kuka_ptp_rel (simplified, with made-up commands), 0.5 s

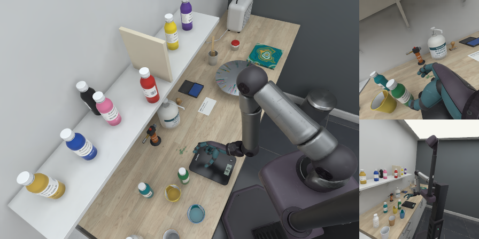R joints -27 71 7 125 -30 -75 54, 313 346 1057, -24 82 -53, 96 28 0, 74, tips 15 2 124, 24 91 125, 7 91 125, -10 40 66, -21 39 60. Torso joints 957. Camera -41 457 2036, 52 -6 -85, -28 -96 -10

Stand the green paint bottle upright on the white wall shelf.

PTP_REL {A1 -2.04, A2 2.87, A3 1.88, A4 -3.20, A5 2.47, A6 0.78, A7 -1.11}
